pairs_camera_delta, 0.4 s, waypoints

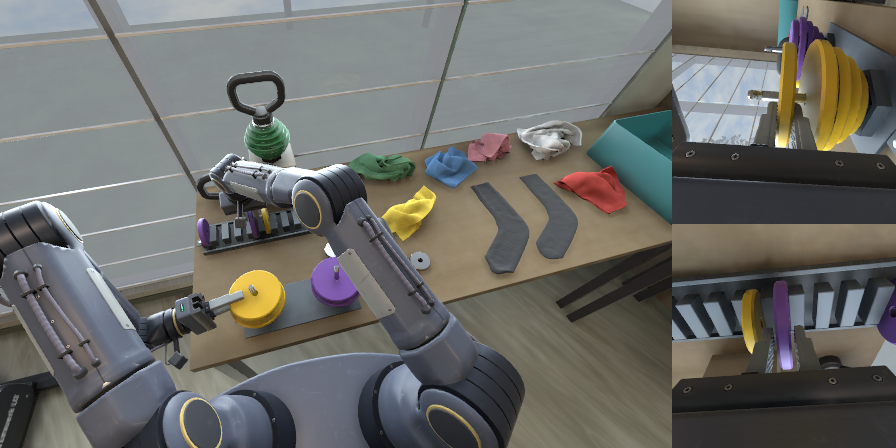R -251 -25 846, -6 39 92, -97 20 -16, 22. L -228 175 672, 91 -32 26, -2 60 80, 14. Base. Camera 757, 0 -60 -80

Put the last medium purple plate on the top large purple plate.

R: position x=+0 y=+0 z=+0 rotation rx=+0.2 ry=+0.0 rz=+0.0 grip=-22 | L: position x=+1 y=-1 z=-1 rotation rx=+0.3 ry=+0.8 rz=-0.7 grip=+15 | base forward=+0 left=+0 turn_left=+0.0
